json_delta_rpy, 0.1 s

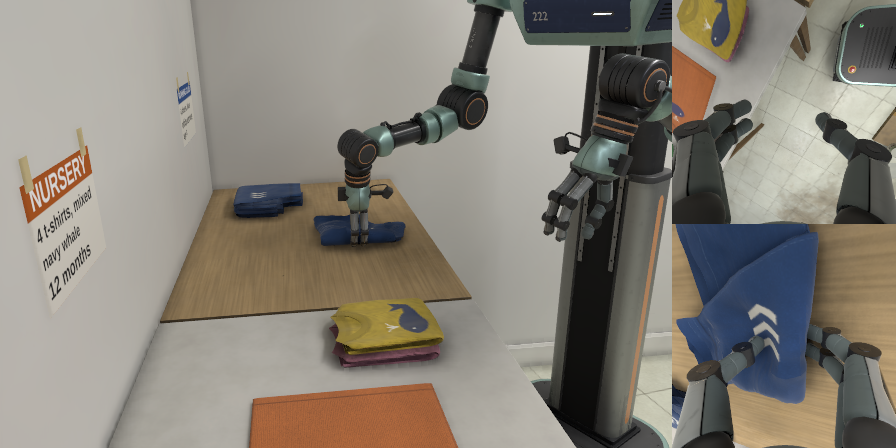R 402 -352 24, -13 -23 -96, 48 84 -27, 43, tips 0 -31 145, 12 30 146, -12 29 146. L 397 220 194, 26 -14 -96, -97 1 -26, 71, tips 0 45 146, 12 -43 146, -12 -44 147. Base. Camera 1173 711 518, -52 -78 -33, -82 57 -4

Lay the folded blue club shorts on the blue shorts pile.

{"right": {"position": {"x": -0.4, "y": -0.9, "z": -0.1}, "rotation": {"roll": -0.5, "pitch": 0.3, "yaw": 0.0}, "thumb": {"thumb_x": 0.0, "thumb_y": 1.0, "thumb_z": 0.1}, "index": {"index_x": 0.0, "index_y": -1.4, "index_z": 0.1}, "middle": {"middle_x": 0.0, "middle_y": -1.5, "middle_z": 0.1}}, "left": {"grip": 0.57}}
